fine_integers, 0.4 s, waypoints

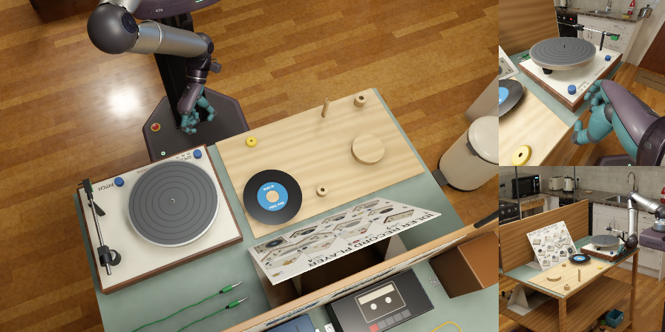R 415 -7 92, 53 21 -83, 40 -92 2, 29, tips 16 17 107, 16 77 108, 6 43 74, -10 40 66, -22 39 59. Base. Camera 1055 -77 1161, -40 13 -91, 33 94 0
41454,-716,9227,-28489,-6023,-8895,2871,1585,1653,10699,1627,7724,10783,609,4324,7391,-987,4037,6578,-2153,3894,5929,0,0,0

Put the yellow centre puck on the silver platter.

44679,11059,3895,-26562,-10313,-7358,2946,1552,1595,10690,1630,7770,10774,610,4346,7382,-989,4043,6594,-2130,3896,5942,8,0,-1
